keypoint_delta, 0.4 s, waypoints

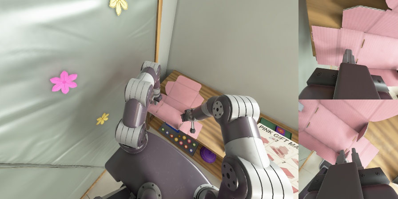R 259 748 338, 2 94 34, 98 -9 18, 23. L 60 838 519, 8 100 -5, 80 -9 -59, 0. Base. Head 39 56. Camera 1629, 0 83 55, 100 0 0

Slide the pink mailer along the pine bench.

R500500502486502495511500501 L500500499504500498496501504 B500500500
